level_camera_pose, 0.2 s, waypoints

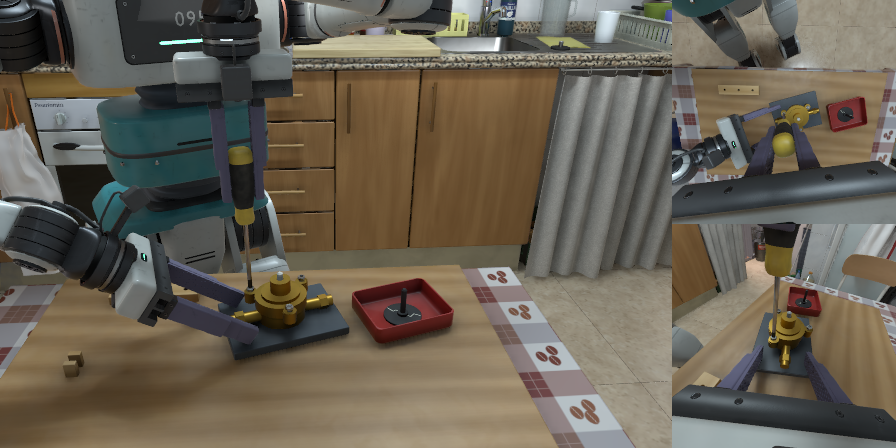R -129 441 609, 75 60 28, 35 0 -94, 76. L -116 270 637, 0 100 -1, 97 0 24, 28. Base. Camera 484, 0 45 89, 100 0 0
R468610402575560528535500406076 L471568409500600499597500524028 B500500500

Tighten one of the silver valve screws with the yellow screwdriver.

R467613402574562528536500407076 L471566409500600499591500542000
